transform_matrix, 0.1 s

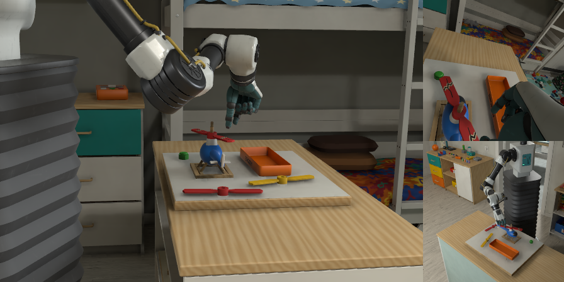R 455 -380 170, 1 22 -97, 100 0 1, 25, tips 15 19 124, 15 74 125, 6 43 74, -10 40 66, -22 39 59. Base. Camera -952 -856 419, 92 35 -20, 36 -93 2
matrix: 0.003 1.000 0.009 0.455 0.975 -0.005 0.222 -0.380 0.222 0.008 -0.975 0.170; gripper: 0.025; thumb: 0.015 0.019 0.124; index: 0.015 0.074 0.125; middle: 0.006 0.043 0.074; ring: -0.010 0.040 0.066; little: -0.022 0.039 0.059
base: 0.000 0.000 0.000

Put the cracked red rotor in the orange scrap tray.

matrix: 0.231 0.967 0.108 0.459 0.889 -0.255 0.380 -0.345 0.395 0.008 -0.919 0.185; middle: 0.006 0.043 0.073; little: -0.021 0.039 0.059
